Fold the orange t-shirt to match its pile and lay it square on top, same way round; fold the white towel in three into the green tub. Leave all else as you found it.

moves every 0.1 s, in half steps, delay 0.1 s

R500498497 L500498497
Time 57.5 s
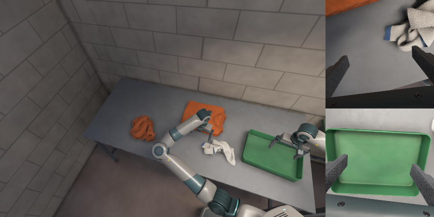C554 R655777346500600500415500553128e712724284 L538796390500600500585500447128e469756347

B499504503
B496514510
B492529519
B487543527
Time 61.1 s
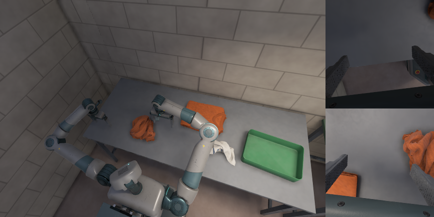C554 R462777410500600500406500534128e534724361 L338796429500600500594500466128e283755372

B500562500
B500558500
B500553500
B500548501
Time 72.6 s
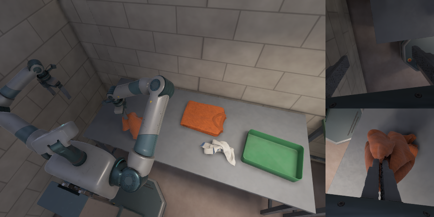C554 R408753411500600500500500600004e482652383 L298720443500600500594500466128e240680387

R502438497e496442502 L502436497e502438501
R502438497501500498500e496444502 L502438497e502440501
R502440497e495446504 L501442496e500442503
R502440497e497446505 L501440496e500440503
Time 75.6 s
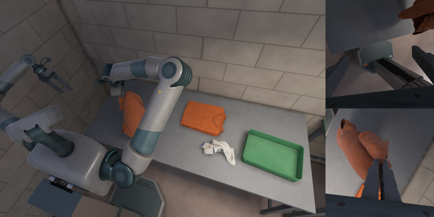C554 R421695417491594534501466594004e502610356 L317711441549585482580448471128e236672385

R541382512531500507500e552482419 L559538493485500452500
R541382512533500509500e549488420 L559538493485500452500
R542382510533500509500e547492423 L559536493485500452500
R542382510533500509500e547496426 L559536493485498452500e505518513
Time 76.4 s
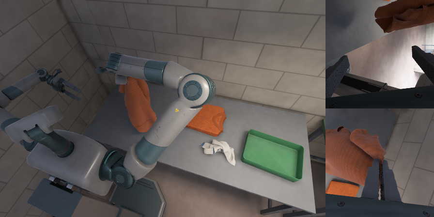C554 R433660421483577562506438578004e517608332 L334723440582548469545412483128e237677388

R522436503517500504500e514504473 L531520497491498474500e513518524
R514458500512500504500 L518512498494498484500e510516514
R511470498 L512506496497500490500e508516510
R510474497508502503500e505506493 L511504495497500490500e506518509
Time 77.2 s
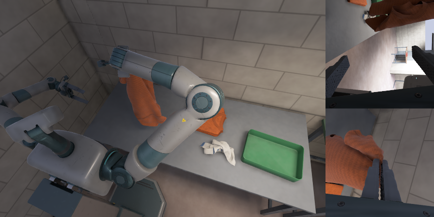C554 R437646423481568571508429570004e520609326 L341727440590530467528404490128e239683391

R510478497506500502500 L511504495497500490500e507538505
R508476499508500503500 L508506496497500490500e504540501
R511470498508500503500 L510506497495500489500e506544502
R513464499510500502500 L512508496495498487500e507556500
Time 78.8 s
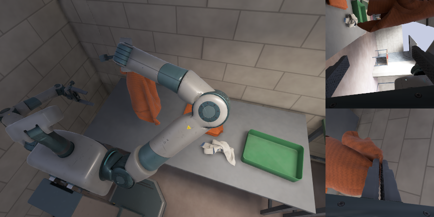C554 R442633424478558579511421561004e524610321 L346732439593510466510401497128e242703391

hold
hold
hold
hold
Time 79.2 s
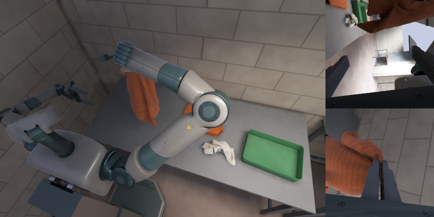C554 R442633424478558579511421561004e524610320 L346732439593510466510401497128e242703391

hold
L502496494
R502496494
hold
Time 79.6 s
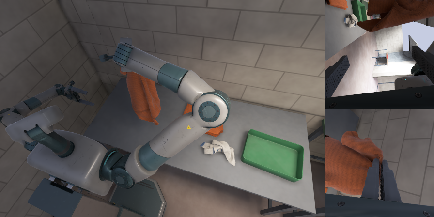C554 R442633424478558579511421561004e524610320 L346731439593510466510401497128e242703390

hold
hold
hold
hold
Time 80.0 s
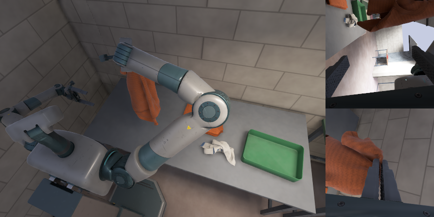C554 R442633424478558579511421561004e524610320 L346731439594510466510401497128e242703390

hold
hold
hold
hold
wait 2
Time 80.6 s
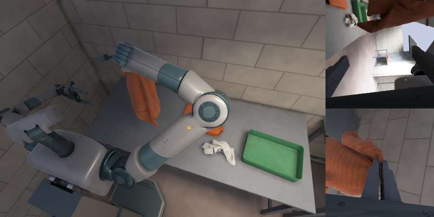C554 R442633424478558579511421561004e524610320 L346731439594510466510401497128e242703390

hold
hold
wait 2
L507498493504500498500
L515500493510502497495
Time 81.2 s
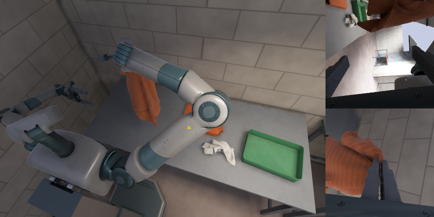C554 R442633424478558579511421561004e524610320 L346731439594510466509401496128e242703390

L527500490519502494500
L538502488526504491493
L548504485535504488500e517544504
L557506481539506486496e522560503
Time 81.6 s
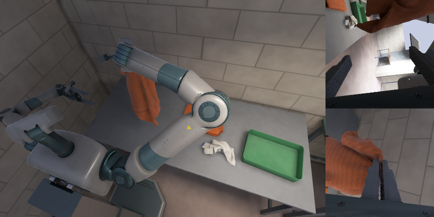C554 R442633424478558579511421561004e524610320 L350732438593510466506401487118e243706391

L561506482545506485500e526570501
L564506482545506485495e530574502
L564506482548504485500e532570503
L564506482546504483495e531562505
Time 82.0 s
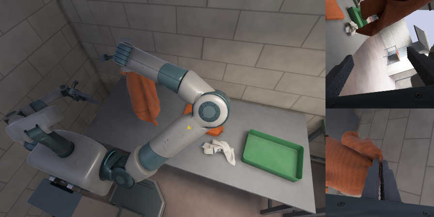C554 R442633424478558579511421561004e524610320 L360733436593511465497407463109e247716391

L564506482548504485500
L564506482546506483495
L564506482546506486500
L565506480546506486496
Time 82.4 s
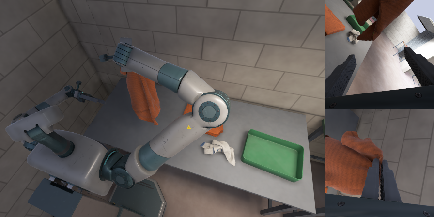C554 R442633424478558579511421561004e524610320 L369734434593512465489418444099e251724392

L565508480548506485500
L565508480546506483495
L564506482546506483500
L566506483546506483495
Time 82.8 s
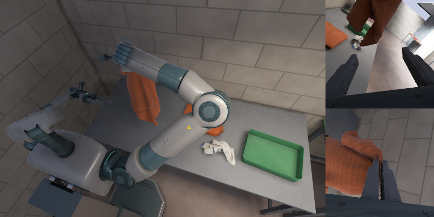C554 R442633424478558579511421561004e524610320 L380736431593512465480438424090e257731394

L564506482548506485500e543540515
L566506483548506485495
L564506482546504486500
L564506482546504486495
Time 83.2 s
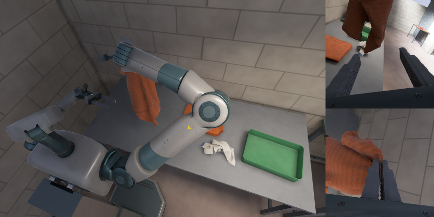C554 R442633424478558579511421561004e524610320 L389737429593513465473460412080e264738396

L564506482546506483500
L563506483546506483497
L559506483542506485500
L553506484538504488500
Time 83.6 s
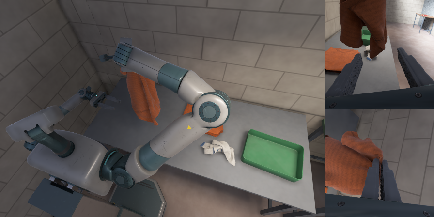C554 R442633424478558579511421561004e524610320 L398738427593514466468481407072e271744397

L542504485531504490500
L531502490523502492500
L519500494
L510500497507500497500
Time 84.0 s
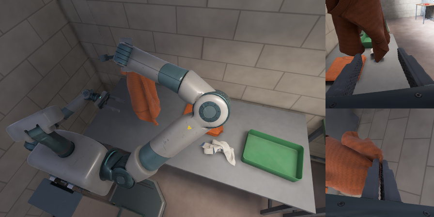C554 R442633424478558579511421561004e524610320 L405739425593514466466499406072e275748398

hold
hold
hold
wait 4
L510498492502500501497
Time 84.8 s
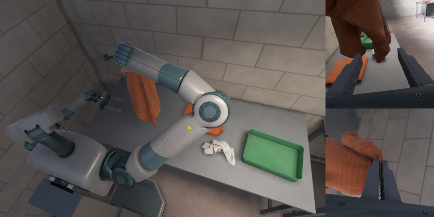C554 R442633424478558579511421561004e524610320 L405739425593514466466500406072e276748398

L525500488502500501494e516500511
L549500478e532508517
L571502472500500500497e546514522
L587502466e560522525
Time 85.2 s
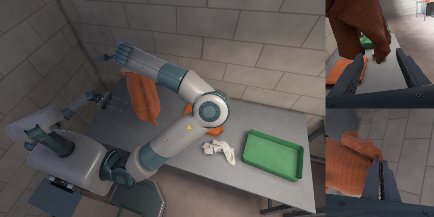C554 R442633424478558579511421561004e524610320 L412740422593515466466500406063e279749399

L595502462500500500497
L598502461
L594502463
L579502468
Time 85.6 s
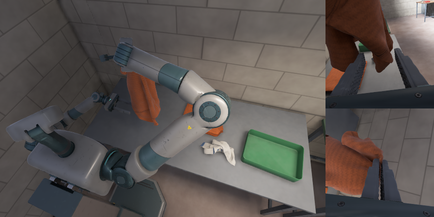C554 R443633424478558579511421561004e524610320 L427740417593515466466500406060e289753403

L560500474
L537500482
hold
hold
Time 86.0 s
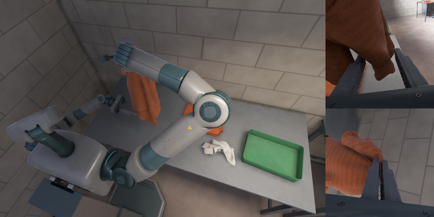C554 R443633424478558579511421561004e524610320 L433741415593515466466500406060e296754404

hold
hold
R500498497
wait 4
L498498499502500501460
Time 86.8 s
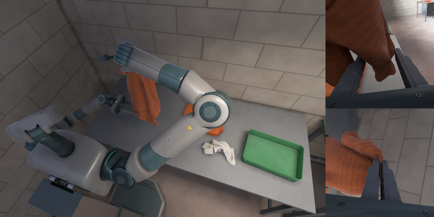C554 R443633424478558579511421561004e524610320 L433741415593515466466500406060e296754405

L498498499502500501460
L500498497500500500490
L500498497500500500490
L500498497500500500490
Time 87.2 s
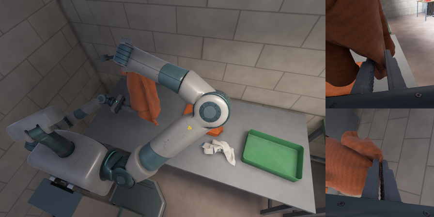C554 R443633424478558579511421561004e524610320 L433741415593515466466500406020e296754405

L500498497500500500490
L500498497500500500491
L498498496500500500495
L500498497500500500495
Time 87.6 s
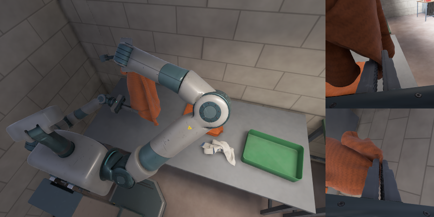C554 R443633424478558579511421561004e524610320 L433741415593515466466500406003e296754405

hold
hold
hold
L498498499500500500490
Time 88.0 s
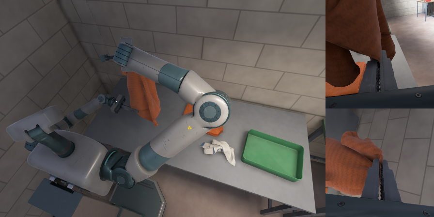C554 R443633424478558579511421561004e524610320 L434741415593515466466500406003e296754405

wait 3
L498498496
hold
R503500495502498497500 L493492500
R511504491503494495500 L482484505500500503500
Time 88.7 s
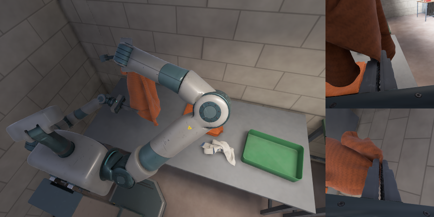C554 R443633424478558579511421561004e524610320 L433740415593515466466500406003e296754405

R525510486507490490500 L465468512503498507500
R538516480510484485500 L447452519504498508500
R552524475512476479500 L432434528505498511500
R561534469516470474500 L417420535506498512500
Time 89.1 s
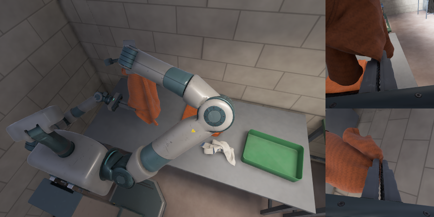C554 R449636421476555580499418557004e529616317 L425733418593520468467500406003e290749407

R566540468517466473500 L410410537505498513500
R566544468518466471500e561586448 L409406536507496515500e429406531
R561548469516466470500 L413406534507496515500
R554550472517466468500 L418404533507496515500
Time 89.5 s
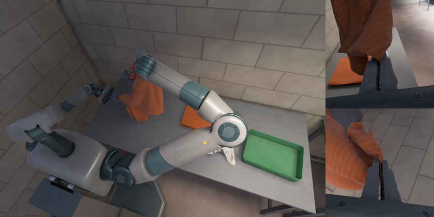C554 R458642418470553580480415548004e539629309 L414721424592527470469501405003e279735412

R546554473517466468500 L428404530507496515500
R538556478517464468500 L437402527507496515500
R528558481516464470500 L452402520507496515500
R520560485518464471500 L464400516507496515500
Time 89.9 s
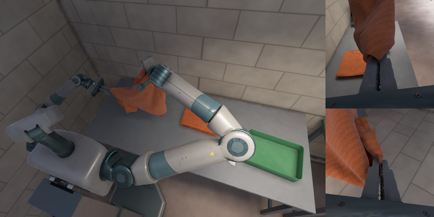C554 R464651414464551578458416535004e545640303 L403707428590535473471502404003e273722416

R511562488519466469500 L476400510507496515500
R504564491523466470500 L485400507507496515500
R499566492523468470500e515548482 L492400504508496513500
R495570494525468471500 L496400502508496513500
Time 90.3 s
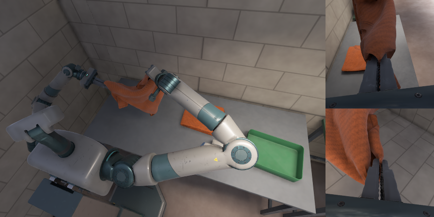C554 R465661413458548577441421517004e548650300 L401692430587543477473503404003e275710423

R492572494525470471500 L499400502508496513500
R492576494528470471500 L499398502508496513500
R491580496528470471500 L499398502508496513500e537408541
R488584496528468471500 L499398502508496513500e541408539
